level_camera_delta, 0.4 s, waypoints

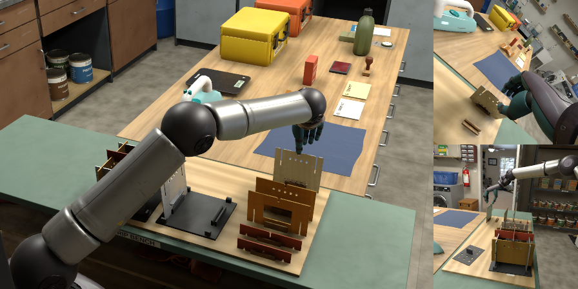R 236 731 1172, 4 99 12, 21 -13 97, 26, tips 15 26 124, 21 67 125, 4 67 125, -13 68 122, -27 69 110. Base. Camera 886, 1 53 85, 100 -2 0

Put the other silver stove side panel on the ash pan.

R498530503501500501492t500505500i500495500m500496500r500494500l500495500
